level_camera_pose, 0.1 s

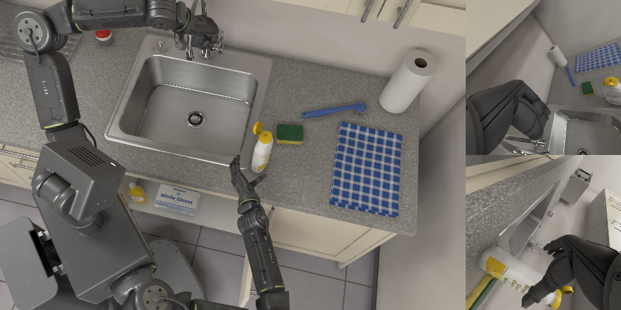R 89 1133 499, 49 26 83, -86 0 50, 81, tips 13 -10 103, 18 89 104, 3 89 105, -11 89 102, -24 87 86. L -42 823 713, 5 100 2, -88 5 -47, 0, tips 18 -38 68, 14 -40 104, 5 -37 62, -9 -34 55, -19 -33 50. Camera 2165, 3 90 43, 100 -3 0
R522783375549526583414500550081t500500500i500500500m500500500r500500500l500500500 L489706428505600502412505453000t500500500i500500500m500500500r500500500l500500500

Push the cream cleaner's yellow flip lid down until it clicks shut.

R527786383549526583414500551077t500505501i500495501m500496500r500496500l500498502 L494712423512599502408512462000i500499500m500500501
